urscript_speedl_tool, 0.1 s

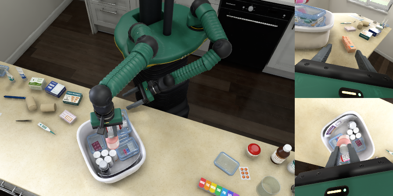R -157 920 491, 0 100 1, -98 0 -18, 26. L -124 1152 813, -90 34 -28, -29 0 96, 75. Base. Camera 1223, -1 81 59, 100 1 0

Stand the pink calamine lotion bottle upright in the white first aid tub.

speedl(in_tool([0.079, 0.008, 0.140, 0.06, 0.05, -0.22]), a=5) # right
rq_move(254) # right
speedl(in_tool([-0.001, -0.003, 0.003, 0.00, 0.00, 0.00]), a=5) # left
rq_move(81) # left
set_base([0.000, 0.000, 0.00])
